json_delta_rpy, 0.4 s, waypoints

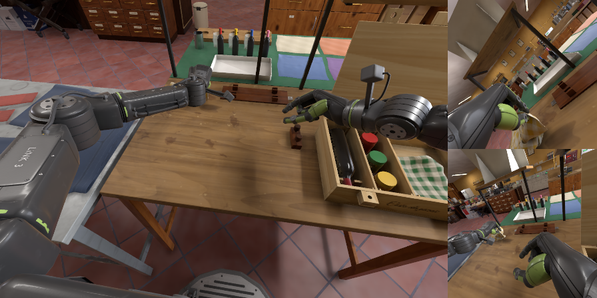R 514 -100 195, 0 82 -58, 100 -1 -1, 11, tips 15 28 124, 16 66 126, 6 43 74, -10 40 66, -22 39 60. L 748 176 110, 56 18 -81, -83 4 -56, 0, tips 14 -40 125, 21 -51 126, 6 -45 63, -10 -43 56, -22 -42 51. Base. Head 8 50. Camera 100 10 528, 63 9 -77, 14 -99 0

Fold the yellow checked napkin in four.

{"right": {"position": {"x": 0.1, "y": -0.1, "z": 0.1}, "thumb": {"thumb_x": 0.3, "thumb_y": 0.8, "thumb_z": 0.5}, "index": {"index_x": -0.1, "index_y": -0.4, "index_z": -0.1}, "middle": {"middle_x": -0.1, "middle_y": 0.1, "middle_z": 0.2}, "ring": {"ring_x": 0.0, "ring_y": 0.5, "ring_z": -0.3}, "little": {"little_x": 0.5, "little_y": 0.1, "little_z": -0.3}}, "left": {"position": {"x": -1.4, "y": -0.5, "z": 3.1}, "rotation": {"roll": 0.1, "pitch": 0.0, "yaw": 0.0}, "grip": 0.01, "thumb": {"thumb_x": 2.5, "thumb_y": -18.5, "thumb_z": -6.9}, "index": {"index_x": -1.4, "index_y": 17.3, "index_z": -7.8}, "middle": {"middle_x": 0.0, "middle_y": 0.0, "middle_z": -0.1}, "ring": {"ring_x": -0.1, "ring_y": -0.3, "ring_z": -0.2}, "little": {"little_x": 0.4, "little_y": 0.0, "little_z": 0.0}}, "base": {"forward": 0.0, "left": 0.1, "turn_left": 0.0}, "head": {"pan": 0.1, "tilt": 0.0}}
